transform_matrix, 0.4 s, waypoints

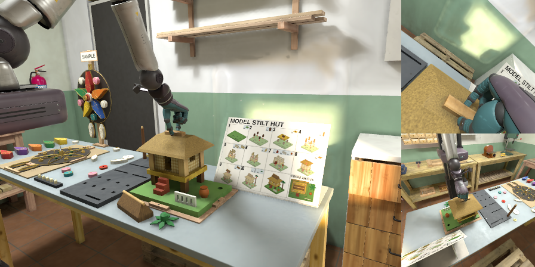R 566 -75 224, 3 0 -100, 100 -2 3, 10, tips 15 29 124, 15 63 126, 7 45 63, -10 43 56, -22 42 51. Base. Camera -244 -718 455, 82 53 -23, 54 -84 -4
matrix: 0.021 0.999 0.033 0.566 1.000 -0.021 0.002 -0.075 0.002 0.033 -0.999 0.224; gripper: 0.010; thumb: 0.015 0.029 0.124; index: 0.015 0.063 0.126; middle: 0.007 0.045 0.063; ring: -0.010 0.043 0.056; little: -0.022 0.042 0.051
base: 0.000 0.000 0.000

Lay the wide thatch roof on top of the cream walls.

matrix: 0.021 0.999 0.031 0.566 1.000 -0.021 0.002 -0.075 0.003 0.031 -1.000 0.223; gripper: 0.044; thumb: 0.015 0.006 0.124; index: 0.015 0.088 0.125; middle: 0.006 0.045 0.069; ring: -0.010 0.043 0.060; little: -0.022 0.040 0.054
